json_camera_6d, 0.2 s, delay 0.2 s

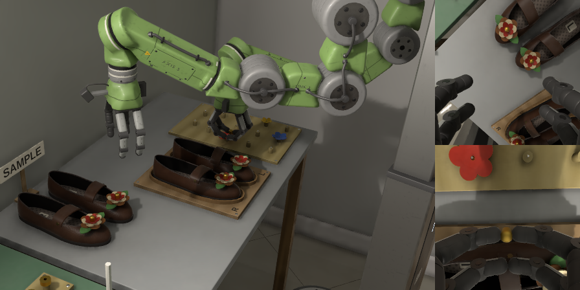R 32 -23 1662, -6 86 51, 91 26 -33, 9, tips 18 -13 130, 18 12 131, -18 8 130, -18 -8 130. L -206 -10 1275, -6 87 50, -41 -48 78, 77, tips 18 47 147, 18 -47 147, -18 -47 147, -18 47 147. Base. Camera 883, 6 -86 -50
{"right": {"position": [0.032, -0.023, 1.662], "rotation": [0.417, -0.437, 0.797, 0.907, 0.263, -0.330], "gripper": 0.009, "thumb": [0.018, -0.013, 0.130], "index": [0.018, 0.012, 0.131], "middle": [-0.018, 0.008, 0.130], "ring": [-0.018, -0.008, 0.130]}, "left": {"position": [-0.206, -0.010, 1.275], "rotation": [-0.910, 0.158, -0.384, -0.411, -0.476, 0.778], "gripper": 0.077, "thumb": [0.018, 0.047, 0.147], "index": [0.018, -0.047, 0.147], "middle": [-0.018, -0.047, 0.147], "ring": [-0.018, 0.047, 0.147]}, "base": [0.000, 0.000, 0.000]}

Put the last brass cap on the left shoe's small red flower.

{"right": {"position": [0.053, 0.014, 1.605], "rotation": [0.417, -0.434, 0.799, 0.907, 0.256, -0.334], "gripper": 0.006, "thumb": [0.018, -0.012, 0.130], "index": [0.018, 0.009, 0.130], "middle": [-0.018, 0.009, 0.130], "ring": [-0.018, -0.009, 0.130]}, "left": {"position": [-0.206, -0.010, 1.275], "rotation": [-0.910, 0.157, -0.384, -0.411, -0.476, 0.778], "gripper": 0.078, "thumb": [0.018, 0.047, 0.147], "index": [0.018, -0.047, 0.147], "middle": [-0.018, -0.047, 0.147], "ring": [-0.018, 0.046, 0.147]}, "base": [0.000, 0.000, 0.000]}
